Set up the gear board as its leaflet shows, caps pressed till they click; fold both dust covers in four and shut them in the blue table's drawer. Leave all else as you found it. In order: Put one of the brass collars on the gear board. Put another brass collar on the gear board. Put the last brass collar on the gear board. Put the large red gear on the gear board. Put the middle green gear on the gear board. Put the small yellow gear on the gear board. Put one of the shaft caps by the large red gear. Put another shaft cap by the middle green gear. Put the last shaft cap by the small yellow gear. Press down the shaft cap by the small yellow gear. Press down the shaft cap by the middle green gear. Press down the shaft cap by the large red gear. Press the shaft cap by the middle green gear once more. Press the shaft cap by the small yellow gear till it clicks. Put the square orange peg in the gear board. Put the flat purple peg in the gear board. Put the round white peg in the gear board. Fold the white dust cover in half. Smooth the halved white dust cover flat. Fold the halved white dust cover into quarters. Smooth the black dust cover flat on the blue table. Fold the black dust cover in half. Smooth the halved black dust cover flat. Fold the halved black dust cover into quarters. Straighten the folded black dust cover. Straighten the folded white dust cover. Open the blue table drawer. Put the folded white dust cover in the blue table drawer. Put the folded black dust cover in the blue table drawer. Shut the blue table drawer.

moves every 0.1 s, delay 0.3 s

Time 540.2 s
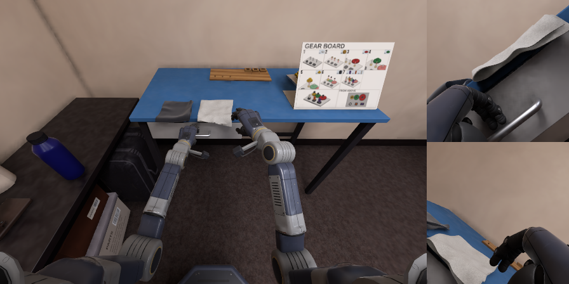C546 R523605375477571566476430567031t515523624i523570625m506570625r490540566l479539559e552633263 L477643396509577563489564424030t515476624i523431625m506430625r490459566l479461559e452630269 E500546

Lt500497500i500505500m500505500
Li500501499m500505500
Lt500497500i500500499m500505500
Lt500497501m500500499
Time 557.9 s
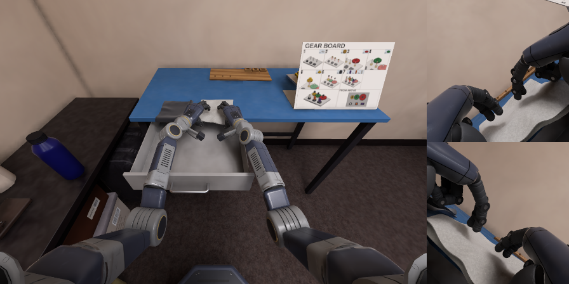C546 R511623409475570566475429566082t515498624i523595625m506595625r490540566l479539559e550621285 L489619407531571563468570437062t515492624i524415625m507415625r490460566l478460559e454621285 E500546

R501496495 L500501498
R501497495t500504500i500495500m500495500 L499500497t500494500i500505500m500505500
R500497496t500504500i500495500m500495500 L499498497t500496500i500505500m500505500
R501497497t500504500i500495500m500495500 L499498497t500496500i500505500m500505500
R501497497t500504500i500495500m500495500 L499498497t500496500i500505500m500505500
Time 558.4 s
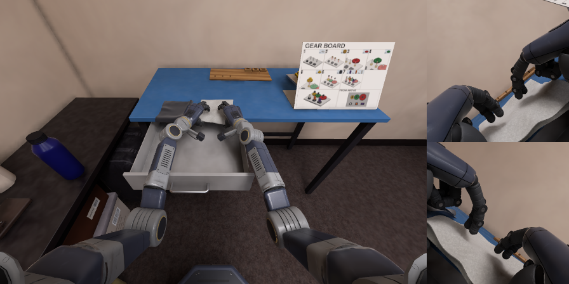C546 R511622408475570566475429566073t515503624i523591625m506591625r490540566l479539559e550622284 L489620407532570564469571437052t515487624i524420625m507419625r490460566l478460559e454622284 E500546

R501497497t500504500i500495500m500495500 L499497497t500496500i500505500m500505500
R500497497501499500500t500504500i500495500m500495500 L499497496501500499500t500496500i500504500m500505500
R500497496t500504500i500495500m500495500 L499498496t500496500i500504500m500505500
R501497496501500500500t500504500i500495500m500495500 L499499497t500496500i500504500m500505500
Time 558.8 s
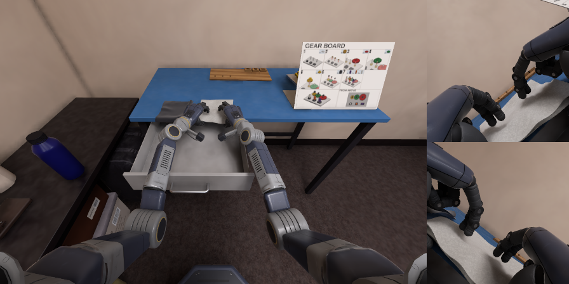C546 R512621407475570566475429566063t515507624i523585625m506585625r490540566l479539559e550622284 L488619406532570564469571437041t515482624i524426625m506426625r490460566l478460559e454622283 E500546

R501497497t500504500i500495500m500495500 L499499497t500496500i500504500m500505500
R501497497t500504500i500495500m500495500 L499500497t500496500i500504500m500505500
R501497497t500504500i500495500m500495500 L499499497t500496500i500504500m500505500
R500497497501500500500t500504500i500495500m500495500 L499499497501500500500t500496500i500504500m500505500
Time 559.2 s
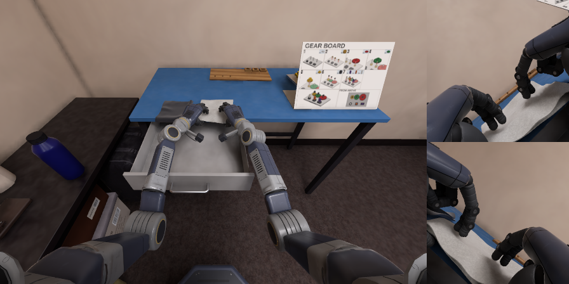C546 R512620406474570567475428565051t515512624i523578625m506578625r490540566l479539559e551623283 L488619405532569564469572438030t515477624i524432625m506432625r490460566l478460559e453623282 E500546

R500497497t500505500i500495500m500495500 L499499497t500496500i500504500m500505500
R501498496t500505500i500495500m500495500 L499499497t500496500i500504500m500505500
R501499496500500501500t500505500i500495500m500495500 L499499497501500499500t500496500i500504500m500505500
R501499497501500501500t500505500i500495500m500495500 L499500497t500496500i500505500m500505500
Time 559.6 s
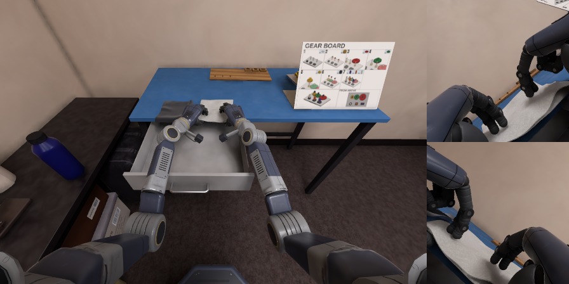C546 R512619406474569568475428564040t515517624i523572625m506572625r490540566l479539559e551623282 L487619404532569565469572438020t515472624i524437625m506439625r490460566l478460559e453624281 E500546

R501498497t500505500i500495500m500495500 Lt499496500i500505500m500505500
R501499497t500505500i500495500m500495500 Lt499495500i500505500m500505500
R501500497t500505500i500495500m500495500 L500499499t500495500i500505500m500506500
R500499497t500505500i500495500m500495500 Lt500495500i500505500m500507499
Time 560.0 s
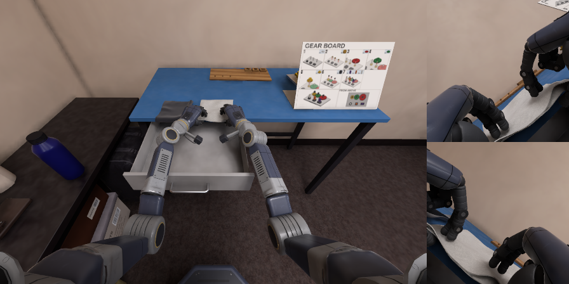C546 R513619405474568568476427564027t515523625i523565625m506565625r490540566l479539559e551624281 L487619403533568566470573439009t516468624i524442625m507444626r490460566l478460559e453624281 E500546

R500499497t500505500i500495500m500495500 Lt500494499i500506499m499508498
R501499497t500505500i500494500m500495500 Lt500494499i499507498m499503498
Rt500506500i500494500m500495500 Lt500493498i499504499m499506497
R500500498t500506500i500494500m500495500 Lt501487496i498506498m499509496r500500498l501500499
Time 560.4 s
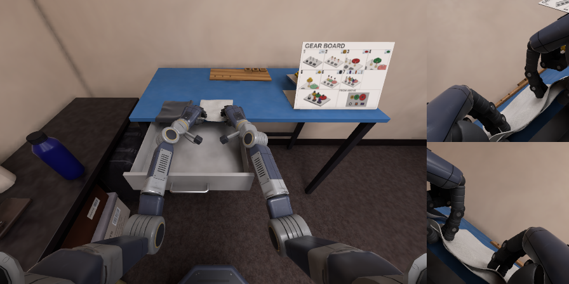C546 R513619404474568568476427564015t515529625i523559626m506559625r490540566l479539559e551625280 L487618403533568566470573439003t515465625i525446626m507447627r490460566l478460559e453624281 E500546

R500500498t500506500i500493499m500494500 Lt501482494i497508497m499511495r500500497l501500497
Rt500507499i500492498m500493499 Lt501482494m499512495r500500497
Rt500509499m500492499 Lm499511494r500500497l500500498
Rt500507498i498495498m500495497 Li498509496r500500497l500500498
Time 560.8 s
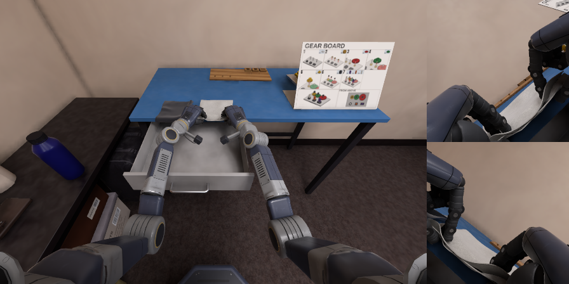C546 R513618403474568568476427564005t515534625i524554627m506555626r490540566l479539559e551625280 L487618403533568566470574439001t515464625i525448626m507448627r490460565l479460559e453624281 E500546

Rt500514496i497492497m499492496r500500499l500500499 Lt501483494m498511494r500500497l501499498
Rt501520493i496490496m498489494r500500497l500500497 Lr500500497l501499498
Rt502522493i496490496m498488494l501500497 Lr500499497l500499498
Rr500500497l501501497 Ll500500498
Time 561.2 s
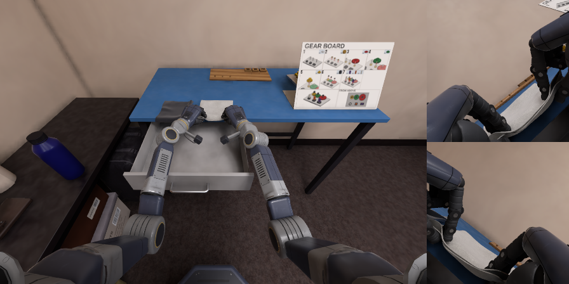C546 R513618403474568569476426563002t515534626i525550626m507553627r490540566l479539559e551625280 L487618403533567566470574439000t516463625i525448626m508448627r490460561l479460555e453624281 E500546

Rt502520493i497490496r500500497l501501497 Lr500499498l500500498
Ll500499498
R501504499r499500497l500500498 L500502499r500499499
R501501499l500500498 L500499499
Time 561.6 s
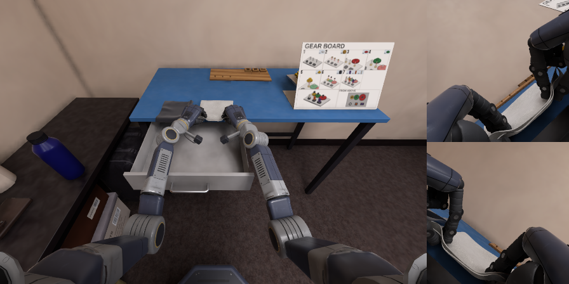C546 R513617403474567569476426563000t514536625i523550626m506552627r491540562l479540556e551625280 L487618403533567566470574439000t516463625i525448626m509448627r490459558l479459552e453624281 E500546

R501495499r500501497 L500493499r499499499
R501486498l500501498 L500484498r499499499
R500477498 L499476497r500499499
R500472497r499501499l500501499 L499472496
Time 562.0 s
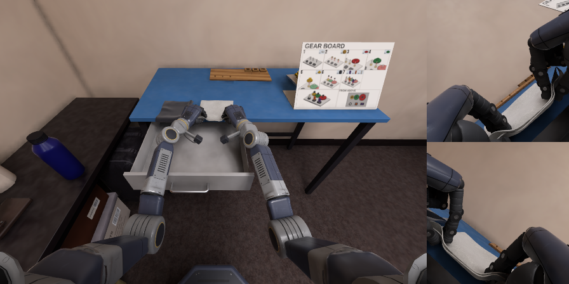C546 R513617403474568569476427563000t515537625i524549625m506551626r490540559l479540553e551625280 L487617403533568566470574439000t516462625i525448626m509449627r490458556l478458551e453624281 E500546

R500471496l500501499 L499472496r500499500e507494507
R500471496r500501499 L499472497
R501472496r500501499 L500472496
R501472496 L499472496
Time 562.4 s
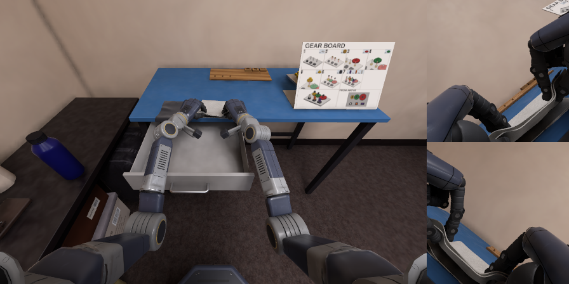C546 R513607402474568568476427564000t515537625i524549625m506550626r490542557l478541551e549623282 L487607402533568566470573439000t516462625i525448626m508449627r490457556l478458551e455622283 E500546

R500472496 L499472496
R500472495 L500472495
R500472494 L500472494
R501472494 L500473494
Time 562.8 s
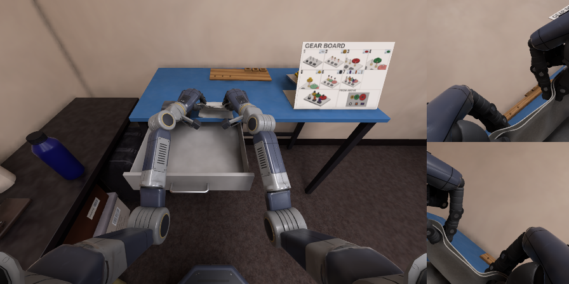C546 R513595401474568568476427564000t515537625i524549625m506550626r490543556l478542551e548620286 L487595401533568566470573439000t516462625i525448626m508449627r490457556l478458551e456619287 E500546

R501473495 L500473494
R500473495 L500473494
R500473494 L499472494
R500473493 L499472494
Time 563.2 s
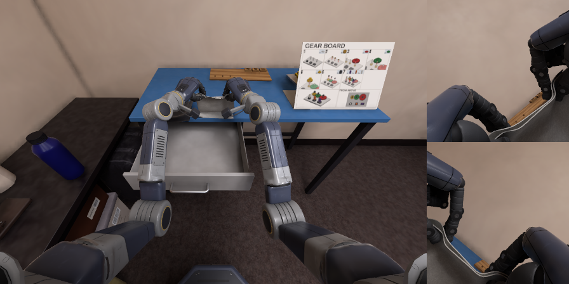C546 R513583399474568568476427564000t515537625i524549625m506550626r490543556l478542551e547617290 L487584399533568566470573439000t516462625i525448626m508449627r490457556l478458551e457616291 E500546

R500472493 L499473494
R500472494 L499473494
R499473494 L499473493
R499473492 L499473492
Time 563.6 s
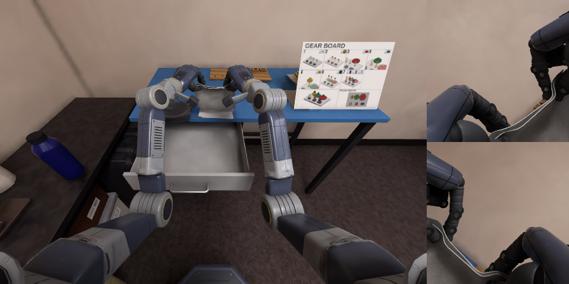C546 R513572397474568568476427564000t515537625i524549625m506550626r490543556l478542551e546612295 L487572397533568566470573439000t516462625i525448626m508449627r490457556l478458551e458611295 E500546

R499475489 L498475490
R499479484 L498479485
R499486480 L498485479
R499492475 L498492475
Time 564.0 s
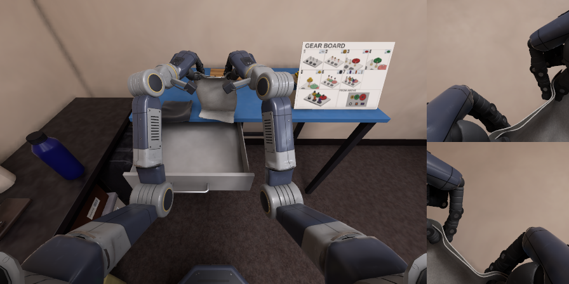C546 R513560394474568568476427564000t515537625i524549625m506550626r490543556l478542551e545607299 L486560394533568566470573439000t516462625i525448626m508449627r490457556l478458551e458606299 E500546

R499497473 L498497473
R499498472 L499499472
R499500472 L499501472
R499502473 L499502472e503510490
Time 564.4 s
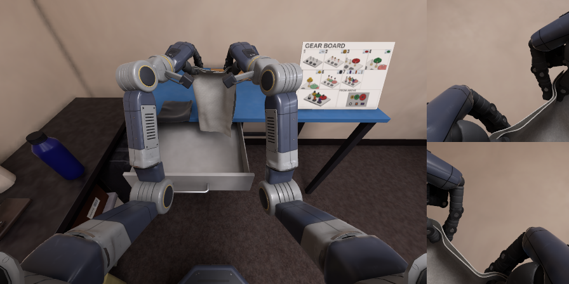C546 R512555385474568568476427564000t515537625i524549625m506550626r490543556l478542551e544608299 L486555385533568566470573439000t516462625i525448626m509449627r490457556l478458551e459607298 E500546

R499505473 L498505473e503511489
R499509475 L498510475
R499514478 L499515478
R499518480 L499519480
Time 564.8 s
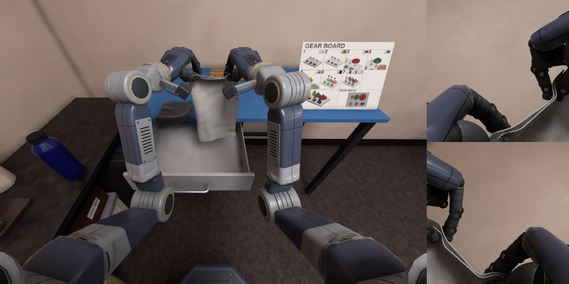C546 R512556373474568569476427564000t515537625i524549625m506550626r490543556l478542551e544612295 L485556373533568566470574439000t516462625i525448626m508449627r490457556l478458551e459612294 E500546

R500520482 L499521482
R500521484 L499521484
R500519487 L500519487
R500514491 L500515491
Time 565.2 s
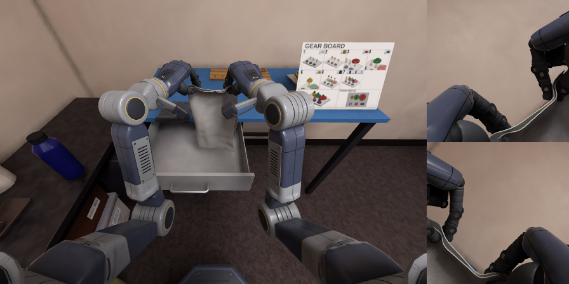C546 R511564363474568568476427564000t515537625i524549625m506550626r490543556l478542551e545620287 L485564363533568566470573439000t516462625i525448626m509449627r490457556l478458551e458620286 E500546

R500508494 L499509495
R500503497
hold
hold
